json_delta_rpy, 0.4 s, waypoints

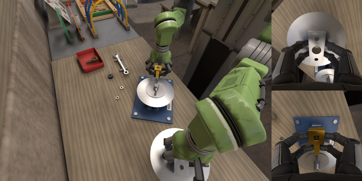R 296 -50 905, -1 0 -100, -79 62 1, 30, tips 20 -23 130, 18 23 130, -18 13 130, -18 -14 131. L 477 314 975, 0 0 -100, 78 -63 0, 35, tips 19 25 146, 18 -26 146, -18 -26 146, -18 25 146. Base. Camera 635 324 1416, -29 -52 -80, -87 49 0

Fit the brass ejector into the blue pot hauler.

{"right": {"position": {"x": -0.4, "y": 0.0, "z": -8.8}, "grip": 0.12, "thumb": {"thumb_x": -0.8, "thumb_y": 14.0, "thumb_z": -7.6}, "index": {"index_x": 3.0, "index_y": -20.0, "index_z": -10.0}, "middle": {"middle_x": 3.0, "middle_y": -18.0, "middle_z": -11.0}, "ring": {"ring_x": 3.0, "ring_y": 19.0, "ring_z": -11.0}}, "left": {"position": {"x": -0.1, "y": -0.2, "z": 2.5}, "grip": 0.16, "thumb": {"thumb_x": 0.0, "thumb_y": -36.9, "thumb_z": -18.1}, "index": {"index_x": -1.0, "index_y": 52.1, "index_z": -35.0}, "middle": {"middle_x": 1.0, "middle_y": 51.9, "middle_z": -34.9}, "ring": {"ring_x": 1.0, "ring_y": -51.1, "ring_z": -34.0}}, "base": {"forward": -0.1, "left": 0.0, "turn_left": 0.0}}
